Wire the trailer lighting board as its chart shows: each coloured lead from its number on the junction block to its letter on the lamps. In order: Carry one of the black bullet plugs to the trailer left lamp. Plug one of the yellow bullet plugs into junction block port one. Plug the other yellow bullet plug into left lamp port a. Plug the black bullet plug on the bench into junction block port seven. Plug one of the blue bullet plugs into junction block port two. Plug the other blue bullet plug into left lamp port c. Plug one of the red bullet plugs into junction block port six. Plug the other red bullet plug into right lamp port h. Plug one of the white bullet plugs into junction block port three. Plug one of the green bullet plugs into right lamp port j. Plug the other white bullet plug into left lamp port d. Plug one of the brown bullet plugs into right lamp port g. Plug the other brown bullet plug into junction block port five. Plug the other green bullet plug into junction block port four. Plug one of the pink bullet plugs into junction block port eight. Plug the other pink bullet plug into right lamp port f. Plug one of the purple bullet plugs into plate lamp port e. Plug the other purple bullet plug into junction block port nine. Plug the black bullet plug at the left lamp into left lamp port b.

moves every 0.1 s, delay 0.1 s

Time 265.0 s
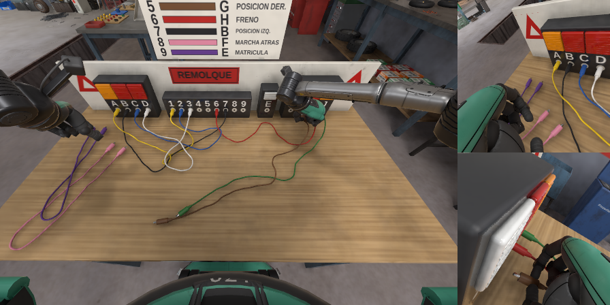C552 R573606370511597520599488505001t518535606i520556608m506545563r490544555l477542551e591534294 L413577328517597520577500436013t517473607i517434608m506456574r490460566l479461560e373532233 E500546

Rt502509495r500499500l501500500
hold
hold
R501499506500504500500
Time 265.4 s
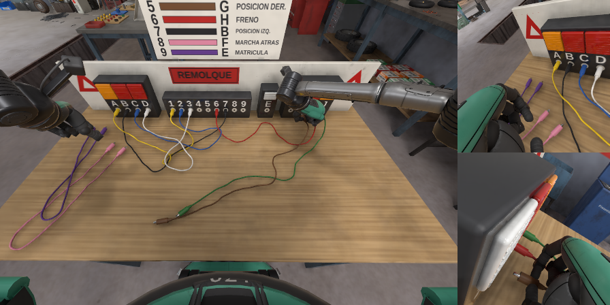C552 R573606370511597520599488505001t519534606i520556608m506545563r490543555l478542550e590534294 L413577328517597520577500436013t517473607i517434608m506456574r490460566l479461560e373532233 E500546

R501499510499506500500
R500499511499505500500
R500500509
R500500507
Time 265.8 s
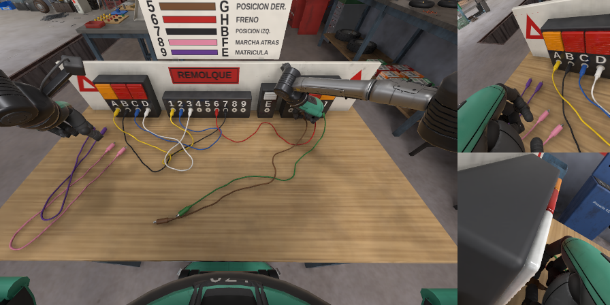C552 R573606373512598519599488499001t519534606i520556608m506545563r490543555l478542550e586535296 L413577328517597520577500436013t517473607i517434608m506456574r490460566l479461560e373532233 E500546

R501499505
R500499505
R500499506
R500500507
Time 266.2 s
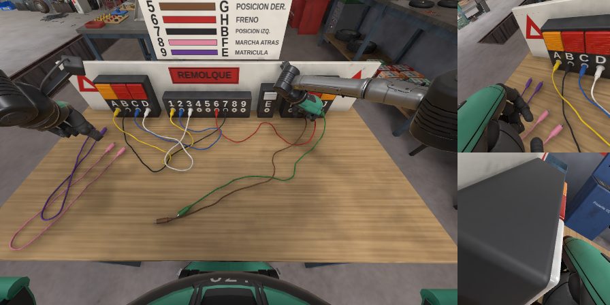C552 R573606376512598519599488499001t519534606i520556608m506545563r490543555l478542550e584536297 L413577328517597520577500436013t517473607i517434608m506456574r490460566l479461560e373532233 E500546

R500499507
Rt503512494i501489493
R500500504t503514493i501487492
Rt504516491i502485490
